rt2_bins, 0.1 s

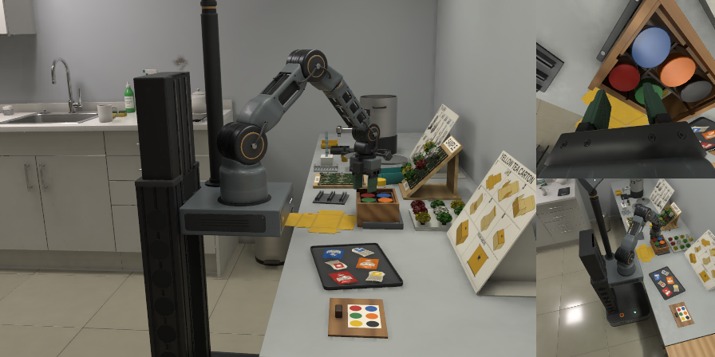R 408 336 101, -1 1 -100, 77 -63 -1, 51. Base. Camera 405 -1564 616, -17 95 -25, 99 16 -3

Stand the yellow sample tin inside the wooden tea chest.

0 128 128 136 128 128 128 116 128 128 128
